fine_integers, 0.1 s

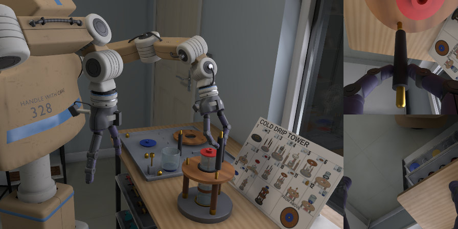R 366 -184 319, 0 0 -100, 0 100 0, 126, tips 0 -74 146, 0 74 147. L 605 119 284, 34 -25 -91, 59 81 0, 13, tips 0 15 145, 0 -14 146. Base. Camera 694 -810 687, -25 91 -33, 96 27 5
36558,-18444,31929,-4,-31395,-6,12610,0,-7440,14611,0,7366,14673,60481,11933,28408,8465,25846,-1831,1272,0,1486,14485,0,-1447,14595,0,0,0

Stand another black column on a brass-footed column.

36560,-18421,31937,-4,-31395,-8,12610,0,-7436,14613,0,7360,14675,60403,12034,28360,8467,25853,-1835,0,0,-997,13159,0,2224,12334,4,-1,-3
